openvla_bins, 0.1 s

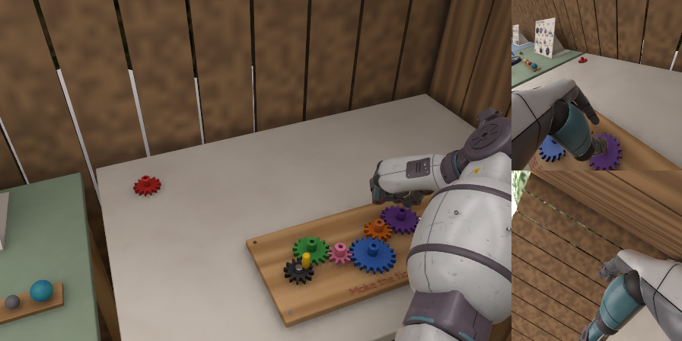R 476 -194 745, -99 -14 6, 13 -66 74, 119, tips 21 -14 152, 30 130 154, 6 130 155. L 271 56 870, 9 50 86, 98 11 -16, 16, tips 22 -32 153, 23 -82 155, 9 -54 87. Camera 667, -2 -79 -62

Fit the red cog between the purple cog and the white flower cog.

128 128 128 128 128 128 255 128 128 128 128 128 128 128 128 128 110 125 131 128 123 124 38 128 128 128 128 128 128 128 128 128
